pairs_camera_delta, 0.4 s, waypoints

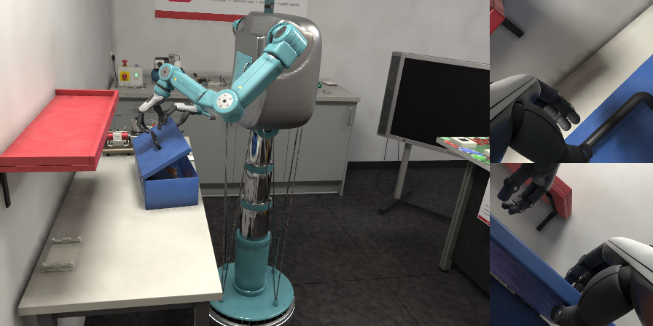R -327 -167 1821, -65 76 3, -65 -54 -53, 24, tips 15 27 124, 22 66 126, 4 66 125. L -352 -135 1635, 13 90 42, 96 -22 19, 30, tips 16 -26 123, 21 -70 125, 4 -72 125. Base. Camera 768, 6 -93 -37

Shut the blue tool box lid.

R: position x=+0 y=+0 z=+0 rotation rx=+0.0 ry=+0.0 rz=-0.1 grip=-15 thumb thumb_x=+0 thumb_y=+5 thumb_z=-1 index index_x=+0 index_y=-1 index_z=-1 middle middle_x=+0 middle_y=+0 middle_z=+0 | L: position x=+0 y=+38 z=+19 rotation rx=+1.2 ry=+1.5 rz=-3.6 grip=+6 thumb thumb_x=-1 thumb_y=+4 thumb_z=+1 index index_x=+0 index_y=-2 index_z=+1 middle middle_x=+0 middle_y=+0 middle_z=+0 | base forward=+0 left=+0 turn_left=+0.0
